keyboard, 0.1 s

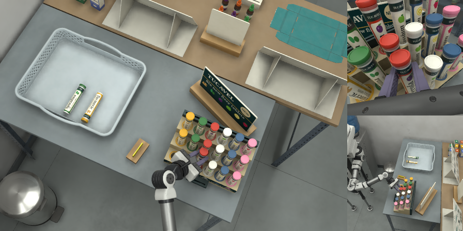R 216 1476 422, 68 50 53, 64 -7 -76, 28. Base. Camera 2494, 7 93 37, 100 -7 0

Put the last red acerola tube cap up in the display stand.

> a1 f2 s3 i2 l1 x28
